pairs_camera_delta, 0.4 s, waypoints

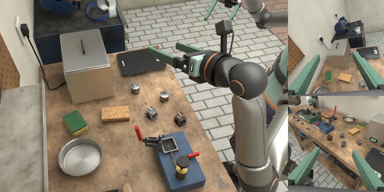R 296 -307 1056, -50 85 -17, -81 -40 43, 80. L 55 -116 637, -58 -38 71, 81 -22 54, 80. Camera 830, 0 -69 -73

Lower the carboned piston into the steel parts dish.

L: position x=-5 y=+1 z=+18 rotation rx=+0.0 ry=-0.3 rz=-1.8 grip=-22
